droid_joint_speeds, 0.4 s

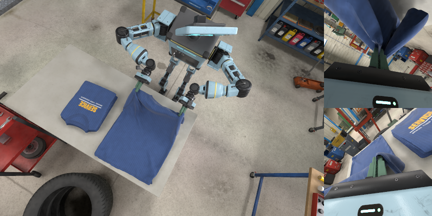R joints 118 43 -94 121 -163 78 -68, 619 -163 1024, 94 0 -34, -13 -92 -37, 3. L joints 140 44 -120 122 -160 68 -53, 623 195 1026, 94 1 -34, -14 92 -36, 3. Torso joints 388. Base. Camera 1094 121 2043, -40 -5 -91, -47 87 15

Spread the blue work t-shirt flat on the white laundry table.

[0.97, -0.31, -1.25, 0.06, -0.04, -0.17, 1.08, 0.96, 0.68, -0.58, -0.97, 0.05, -0.12, -0.10, 1.08, 1.00, 0.001, 0.000, 0.000, 0.000]
